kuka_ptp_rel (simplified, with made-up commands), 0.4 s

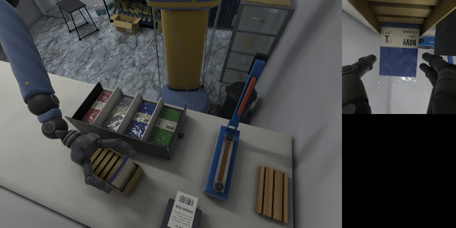R joints 76 49 -109 81 6 29 -18, 945 -180 156, 38 86 -33, -91 41 0, 114, tips 0 -69 177, 15 68 178, -15 67 178. Torso joints 836. Base. Camera 1087 39 756, -53 -9 -84, -9 100 -5

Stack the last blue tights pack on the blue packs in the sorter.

PTP_REL {A1 -0.43, A2 -0.36, A3 0.31, A4 -0.15, A5 0.41, A6 -0.60, A7 -0.13}
GRIP(114.4)
